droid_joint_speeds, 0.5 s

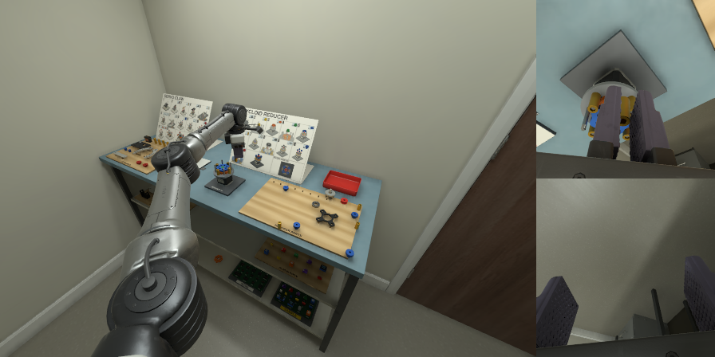R joints -8 112 26 114 -63 96 -148, 377 -427 292, 0 0 -100, 0 -100 0, 94. L joints 90 106 -77 51 82 -100 -49, 124 886 156, 1 0 -100, 11 -99 0, 12. Torso joints 292. Base. Head 84 35. Camera 169 88 579, 9 82 -57, 99 -10 0

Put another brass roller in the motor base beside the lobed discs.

[0.00, 0.00, 0.00, 0.00, 0.00, 0.00, 0.00, 0.00, 0.00, 0.06, -0.04, -0.02, 0.01, 0.03, 0.01, 0.91, 0.000, 0.000, 0.000, 0.000, 0.00, 0.00]
